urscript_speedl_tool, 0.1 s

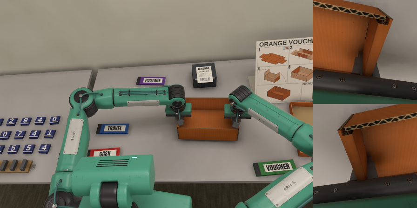R 220 1036 725, 1 99 14, -99 0 13, 9. L -28 1034 759, 2 99 13, -99 0 12, 9. Base. Camera 1070, -10 76 64, 99 14 0

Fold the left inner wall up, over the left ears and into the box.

speedl(in_tool([0.075, 0.191, -0.033, 0.00, 0.00, 0.00]), a=5) # right
rq_move(241) # right
speedl(in_tool([0.074, 0.195, -0.030, 0.00, 0.00, 0.00]), a=5) # left
rq_move(241) # left
set_base([0.000, 0.000, 0.00])
